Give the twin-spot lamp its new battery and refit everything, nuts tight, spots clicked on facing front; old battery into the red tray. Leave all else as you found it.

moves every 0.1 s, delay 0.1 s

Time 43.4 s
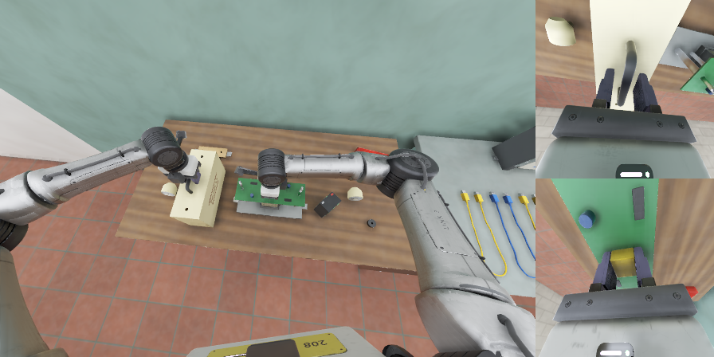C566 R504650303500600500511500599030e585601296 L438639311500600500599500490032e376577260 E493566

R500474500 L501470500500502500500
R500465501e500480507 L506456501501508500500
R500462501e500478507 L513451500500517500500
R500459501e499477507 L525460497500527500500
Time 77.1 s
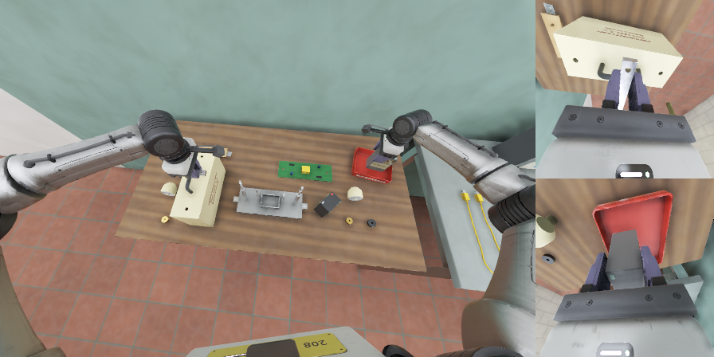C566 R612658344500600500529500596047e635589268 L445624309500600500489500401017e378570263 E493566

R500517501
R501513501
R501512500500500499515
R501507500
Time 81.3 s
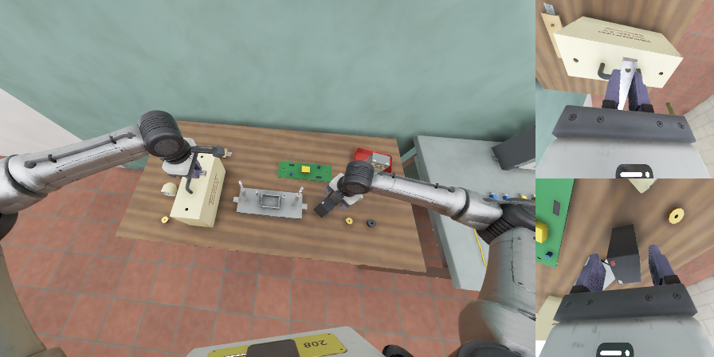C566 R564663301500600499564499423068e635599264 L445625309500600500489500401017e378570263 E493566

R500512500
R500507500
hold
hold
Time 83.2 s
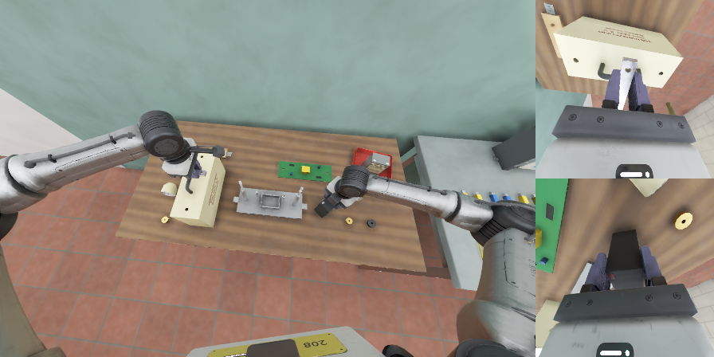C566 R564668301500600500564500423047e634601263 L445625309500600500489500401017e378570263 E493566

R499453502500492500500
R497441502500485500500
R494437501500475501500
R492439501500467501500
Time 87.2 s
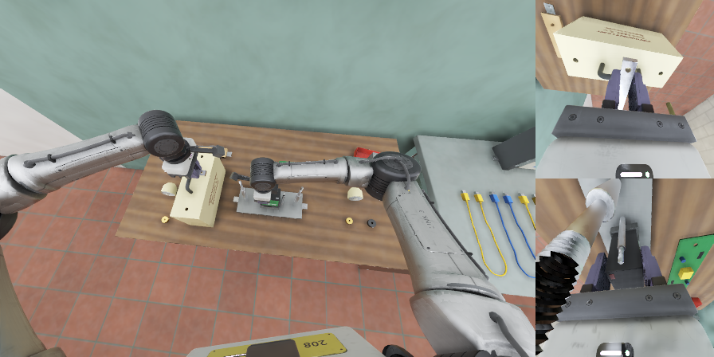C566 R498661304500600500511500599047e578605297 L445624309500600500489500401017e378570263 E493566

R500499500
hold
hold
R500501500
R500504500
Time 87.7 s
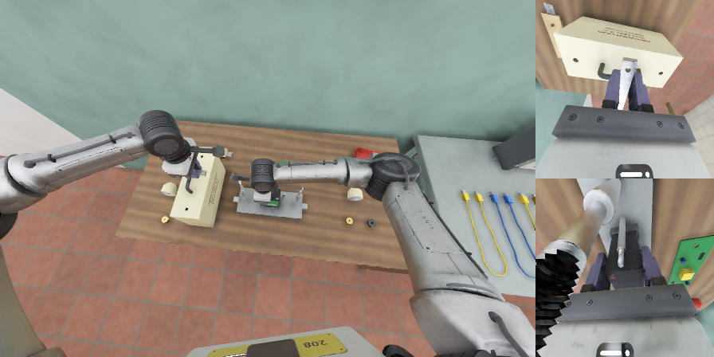C566 R498662304500600500511500599047e578605297 L445624309500600500489500401017e378570263 E493566

R500505500
R500506500499500500515
R500504500
hold
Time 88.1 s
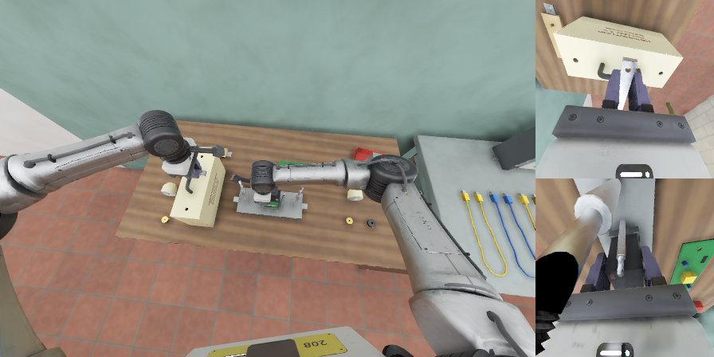C566 R497665304500600500511500599047e578607296 L445624309500600500489500401017e378570263 E493566

hold
hold
hold
R500498500
R500487500
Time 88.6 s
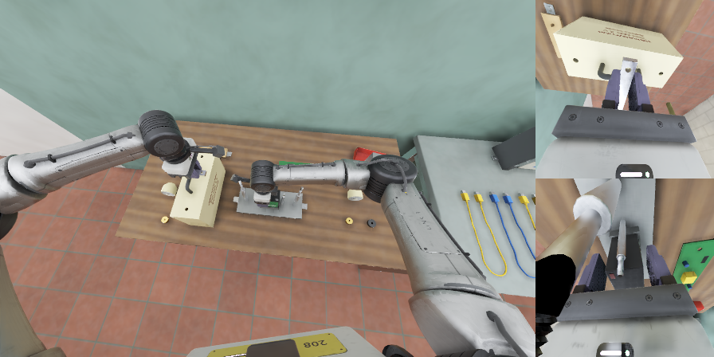C566 R498665304500600500511501599062e578607296 L445624309500600500489500401017e378570263 E493566

R500473500
R501458501
R501448501
R500442501e500467511
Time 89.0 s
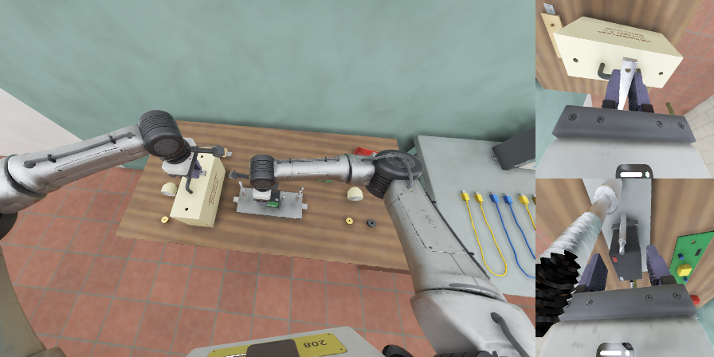C566 R498655303500600500511500599062e579602298 L445624309500600500489500401017e378570263 E493566

R500441500500500500482 L502499500
R501442500 L513497499
R505447499 L528495497
R517460496 L544493495
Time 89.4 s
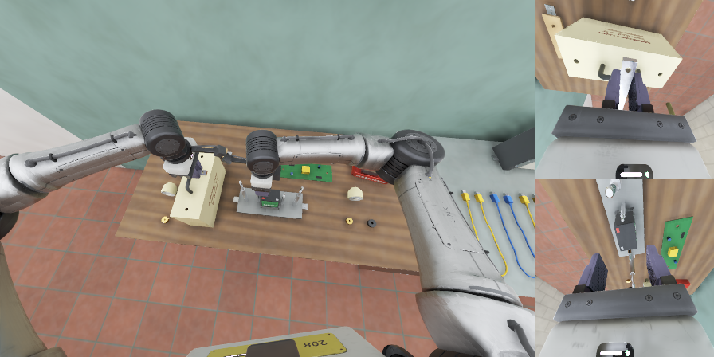C566 R498630304500600500511500599061e580588302 L447624309500600500489500401017e380570264 E493566

R531475493 L555492494
R545493490 L561491493e541495532
R553506488 L562490493e545493530
R555516487 L561491493e549493528
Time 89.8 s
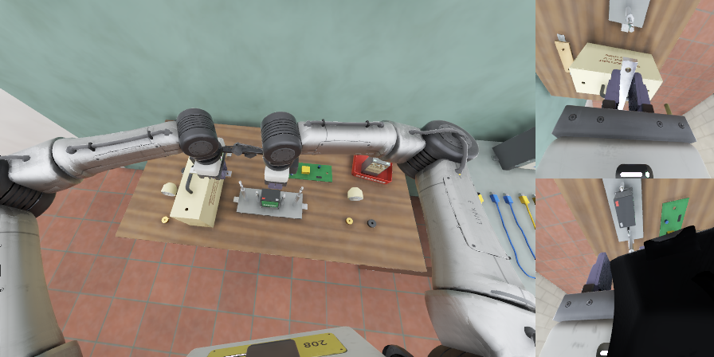C566 R510618301500600500511500599044e591583300 L469621307500600500489500401017e394569276 E493566

R554521487 L561494493
R553524488 L561498493
R552526488 L559504494
R551528487 L547514495
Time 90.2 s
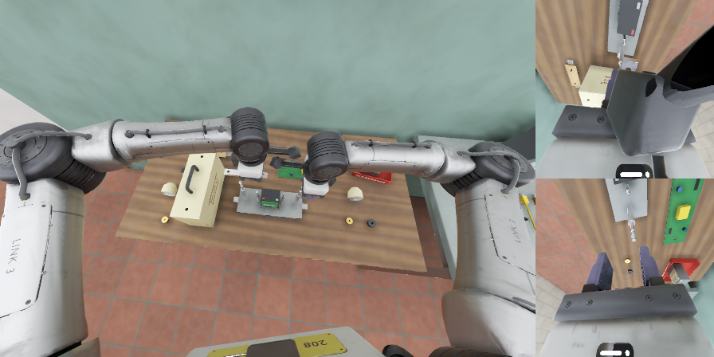C566 R533626296499600500511500599044e614586288 L495618304500600500489500401017e415567287 E493566

R550530488 L532526496
R549531488 L515541498e515522502
R548532488 L505550499e508525500
R547535489 L500550500
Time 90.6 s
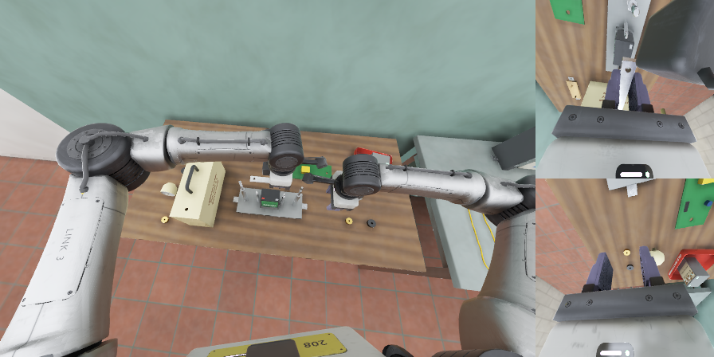C566 R555639290500600500511500599044e634588270 L510629302500600500489500401017e430574290 E493566

R545538490e525496461 L499545500
R542540491 L499532500
R538544492 L500521500
R529547493 L500510501
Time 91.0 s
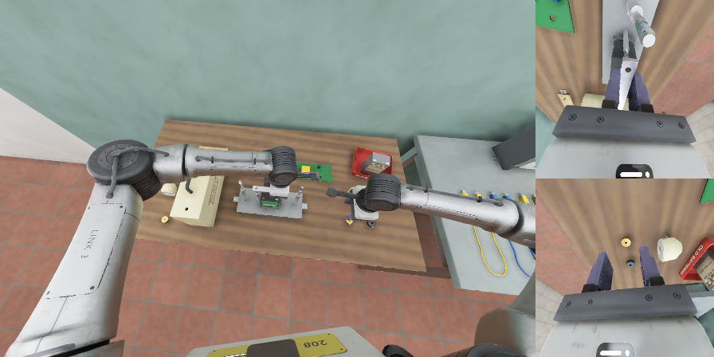C566 R574655286500600500511500599044e645586252 L510648302500600500489500401017e431584290 E493566

R519546495
R509537498
R503526500
R500514500
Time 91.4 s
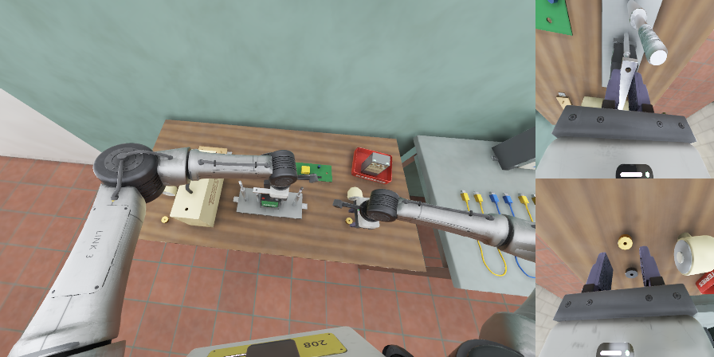C566 R583674283500600499511501599044e647590248 L510650302500600500489500401017e432586289 E493566

hold
hold
hold
hold
R500509500 L499501500
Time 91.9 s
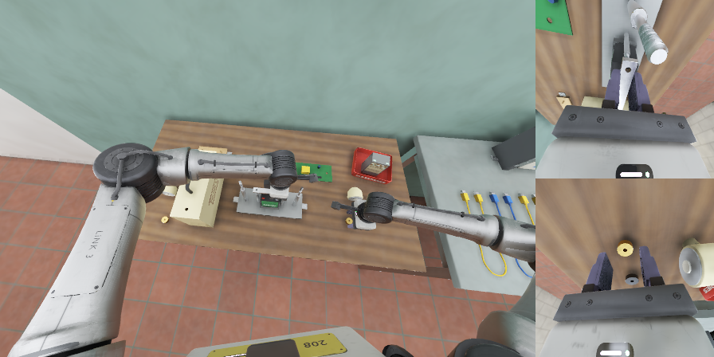C566 R583677283500600500511500599044e646591249 L510650302500600500489500401017e432586289 E493566

R500518501 L499503500
R499519500 L500505500
R500515500 L500506500
R501509500 L500507499
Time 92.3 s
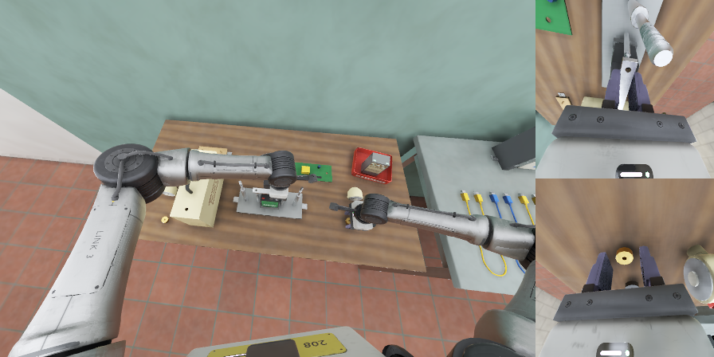C566 R583683284500600500511500599044e644594250 L510651302500600500489500401017e432586289 E493566

L500507499
L500505500
hold
hold
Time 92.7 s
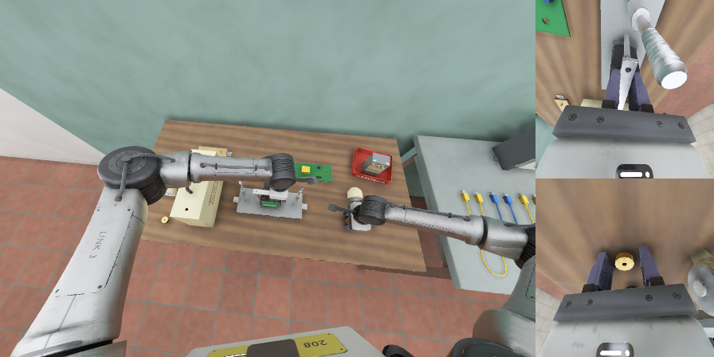C566 R583685284500600500511500599044e644595250 L510654302500600500489500401017e432588289 E493566

R500499500500500500460
R500500500500500500460
R500500500500500500460
R500500500500500500460
hold
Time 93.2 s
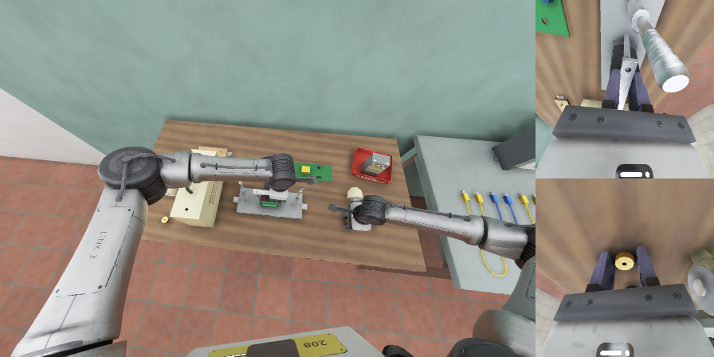C566 R583685284500600500511500599032e644595250 L510654302500600500489500401017e432588289 E493566

hold
hold
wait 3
L500504500
R500498500 L500509500
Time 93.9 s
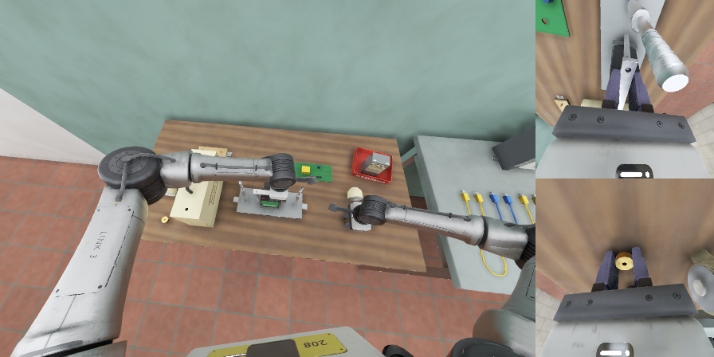C566 R583685284500600500511500599025e644595250 L510654302500600500489500401017e432588289 E493566

R499487500 L500510500
R497472501 L500507500500500500515
R491458503e504483501 L500504500
R483450505 L500499500
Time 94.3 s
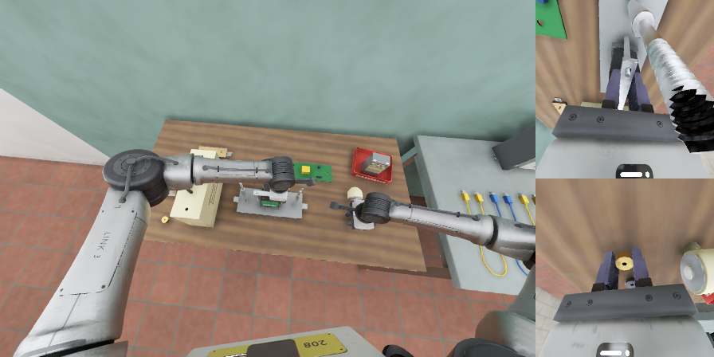C566 R583679284500600500511500599025e645593249 L510657302500600500489500401017e432590289 E493566

R473449508 L500486500
R466452509 L500470500
R460455511 L499454501
R457458512 L499444501500500500512e493467504
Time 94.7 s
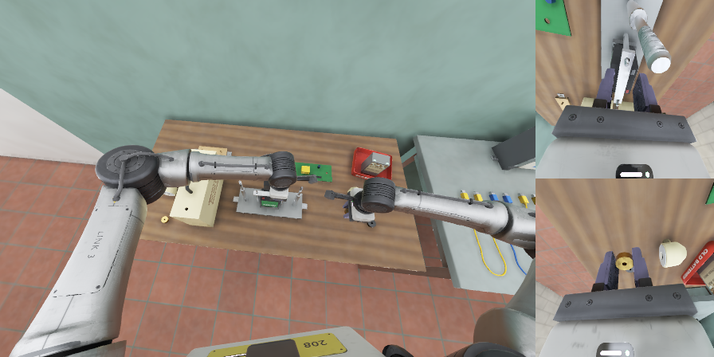C566 R571656287500600500511500599025e644588254 L510649302500600500489500401032e432587289 E493566

R454460513 L500442500e496463504
R453462513e467498544 L498446499
R452464513e462495544 L487458498
R451466513e457493543 L474472497
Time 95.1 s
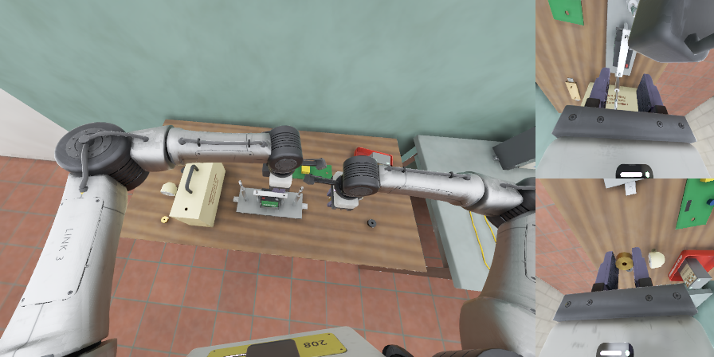C566 R551638292500600500511500599025e632589271 L509625302500600500489500401044e429572291 E493566

R450469513500500500500 L457485494
R449470513 L445492491
R450475513 L438497490
R453483513 L437501490
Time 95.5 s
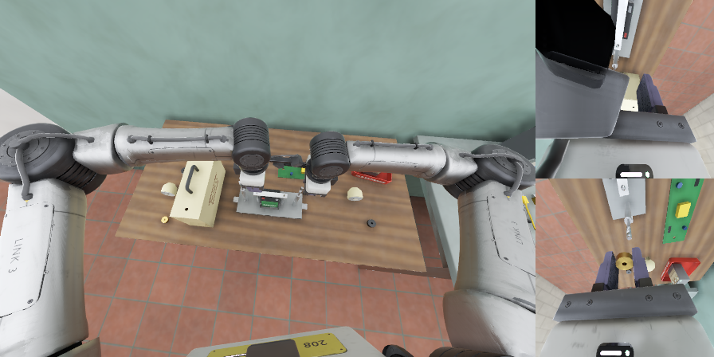C566 R530625298500600500511500599025e613586289 L490619299500600500489500401044e413567286 E493566

R465498509 L437504490
R479514505 L438506490
R491532502 L439507490
R498544501e498512498 L439508490e452501455
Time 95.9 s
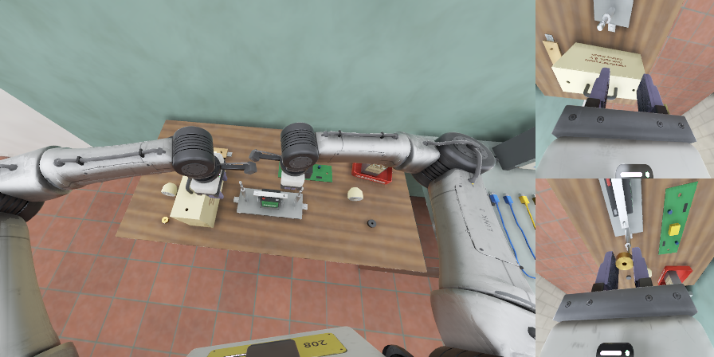C566 R516627302500600500511500599025e598587296 L463621295500600500489500401044e388569272 E493566

R500547500e500522494 L438510490e456501452
R501542500 L439513491e461503449
R501533499 L440517491e465505449
R501521500 L441521491e471506450
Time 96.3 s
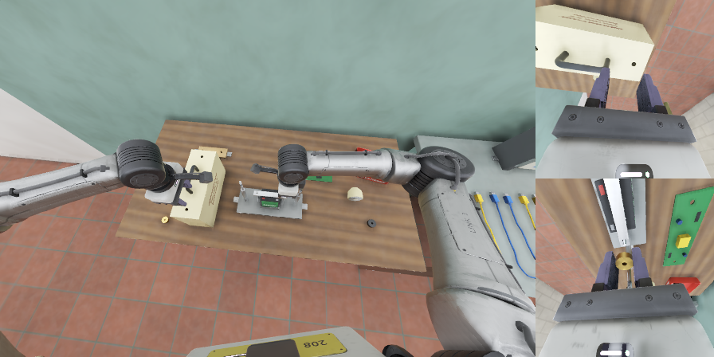C566 R516646302500600500511500599025e598596294 L437626291500600500489500401044e369570251 E493566

R500510501 L444526492
R500502500 L447532492
L452540492
L458545493
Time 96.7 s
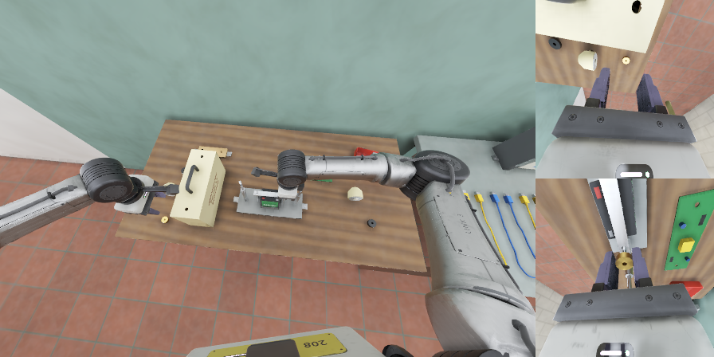C566 R516649302500600500511500599025e598598293 L413638287500600500489500401044e358573231 E493566

L466551495
L474555497
L483558498e503514505
L491555499
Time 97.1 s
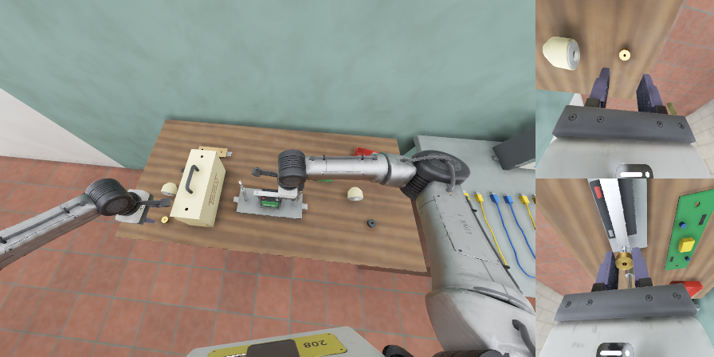C566 R516649302500600500511500599025e598598293 L399660285500600500489500401044e356579224 E493566

L496543500
L499530500
L500515500
hold
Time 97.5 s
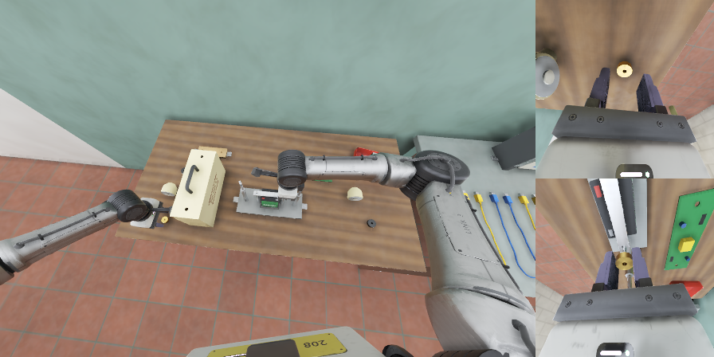C566 R516649302500600500511500599025e598598293 L397678285500600500489500401044e359585229 E493566

hold
L500499500
hold
R500501500 L500505500
R500504500 L500513500
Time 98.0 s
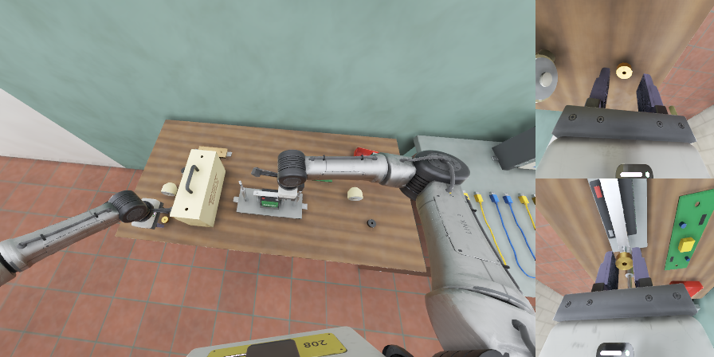C566 R516649302500600500511500599025e598598293 L397678285500600500489500401044e359586229 E493566

R500506500 L500518500
R500507500 L500517499
R500507500 L500512500
R500507500
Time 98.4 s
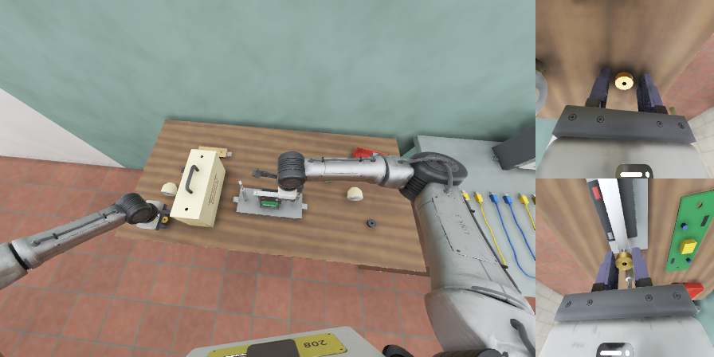C566 R516652302500600500511500599025e597600293 L397685285500600500489500401044e360589231 E493566

R500505500
R500503500
hold
hold
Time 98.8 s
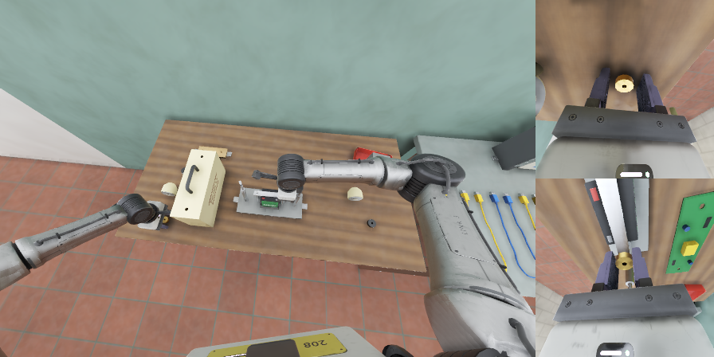C566 R516654302500600500511500599025e597601293 L397685285500600500489500401044e361590231 E493566

L500500500500500500460
L500500500500500500460
L500500500500500500460
L500500500500500500461
hold
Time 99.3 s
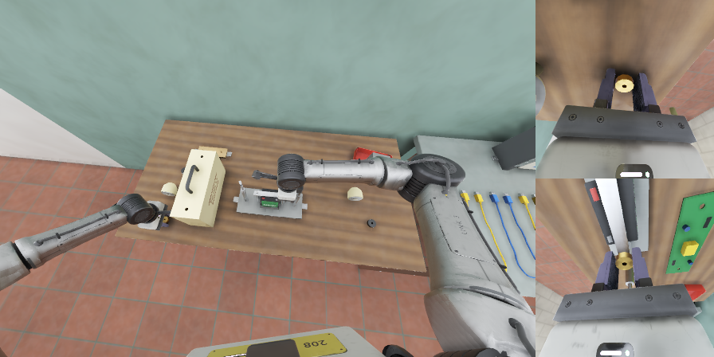C566 R516654302500600500511500599025e597601293 L397685285500600500489500401026e361590231 E493566

hold
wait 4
R500502500
R500504500500500500510
R500503500500500500509
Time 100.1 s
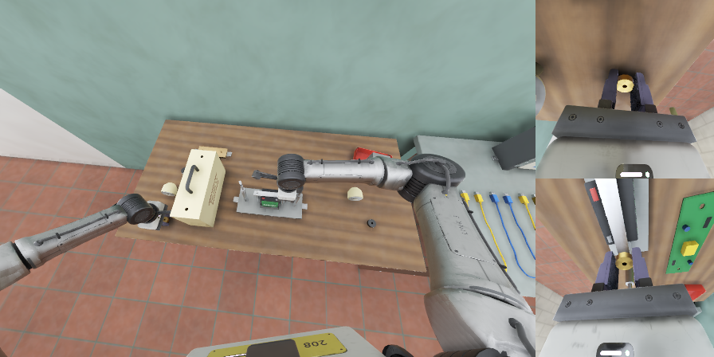C566 R516654302500600500511500599025e597601292 L397685285500600500489500401023e361590231 E493566

hold
hold
hold
hold
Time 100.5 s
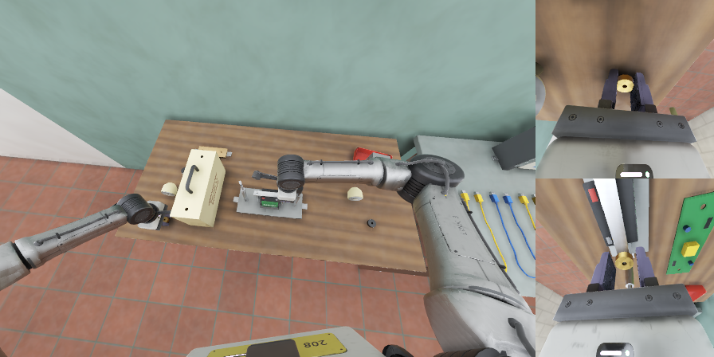C566 R516655302500600500511500599034e597601292 L397685285500600500489500401023e361590231 E493566

R499500500
R491501501
R484502501
R487502497
R498501492
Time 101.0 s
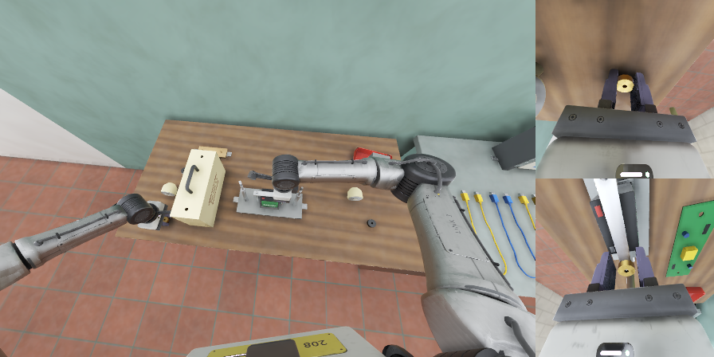C566 R512656302500600500511500599034e594602293 L397685285500600500489500401023e361590231 E493566

R518500491
R532500492
R527501502
R510501512
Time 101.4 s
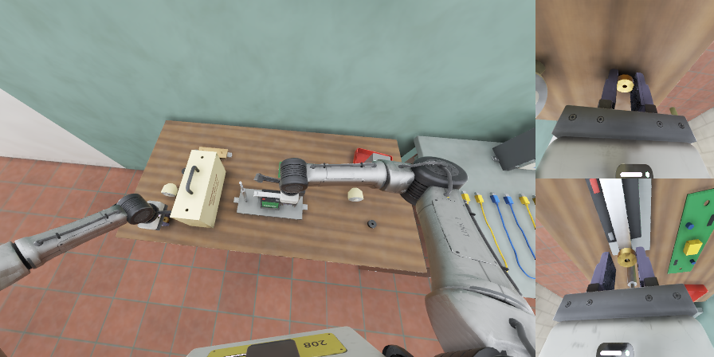C566 R520655300500600500511500599034e599602291 L397685285500600500489500401023e361590231 E493566

R482500515
R465499509
R470499499
R489498489
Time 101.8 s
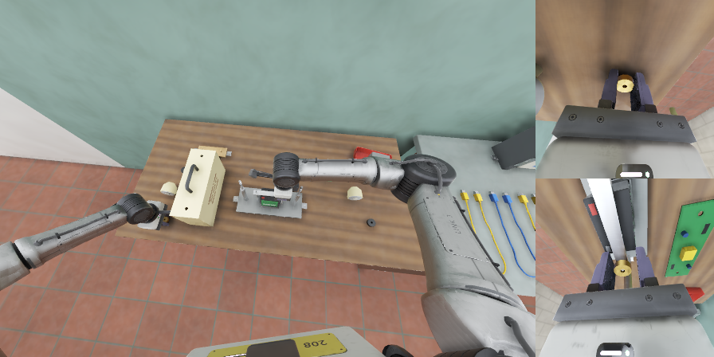C566 R512656303500600499511501599034e594602293 L397685285500600500489500401023e361590231 E493566

R518499486
R537501491e534493489
R531501501 L502501498
R511501511
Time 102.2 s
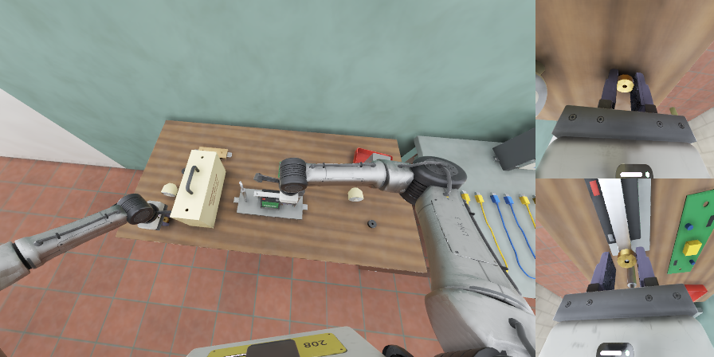C566 R520655300500600500511500599034e599602291 L397685285500600500489500401023e361590231 E493566

R482500515
R465499510
R470499499
R489498489
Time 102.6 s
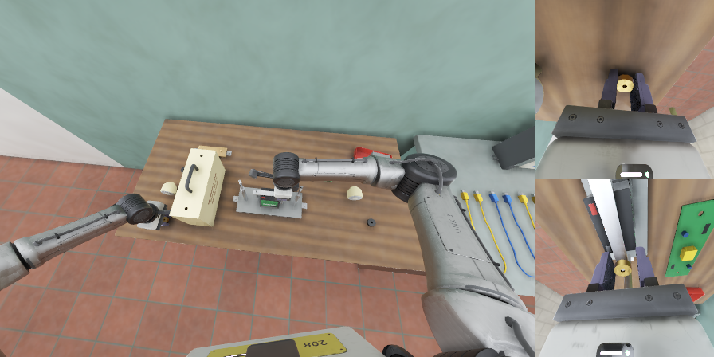C566 R512656303500600499511501599034e594602294 L397685285500600500489500401023e361589231 E493566

R518499486
R537501491
R531501501
R511501511
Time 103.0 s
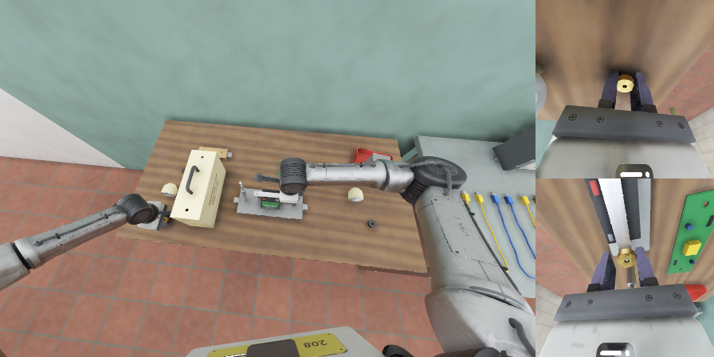C566 R520655300500600500511500599034e599602291 L397685285500600500489500401023e361590231 E493566

R482500515
R465499510
R470498499e473502510
R488498489e492500503
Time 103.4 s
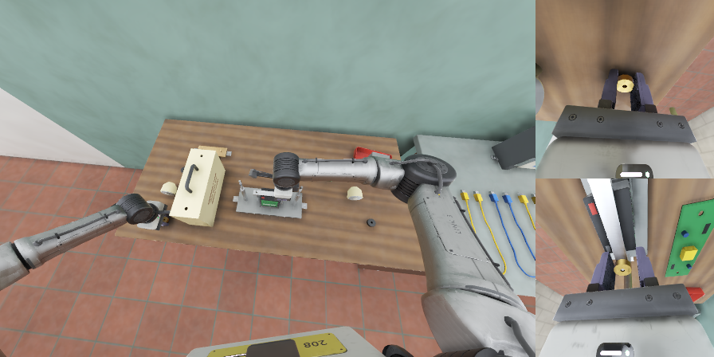C566 R512656303500600499511501599034e594602293 L397685285500600500489500401023e361589231 E493566

R517500486
R537501491
R532502501
R512501511
